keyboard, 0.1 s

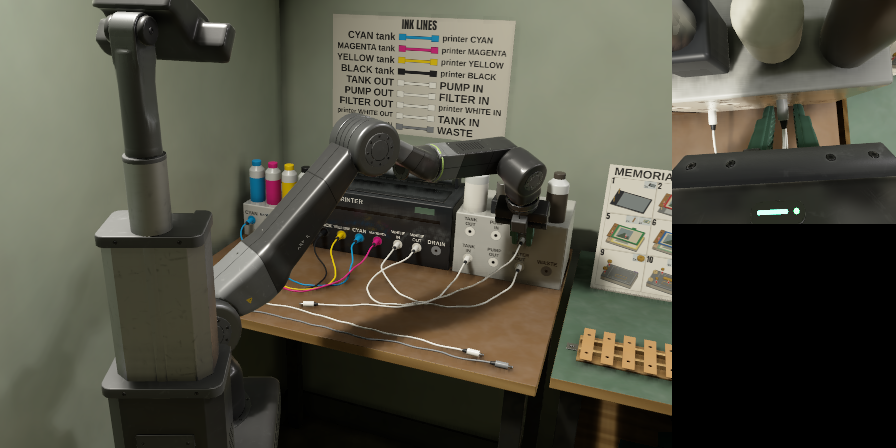R 430 612 1442, 20 87 45, 92 0 -40, 21. Camera 737, 0 37 93, 100 0 0

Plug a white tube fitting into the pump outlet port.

> a1 r3 s2
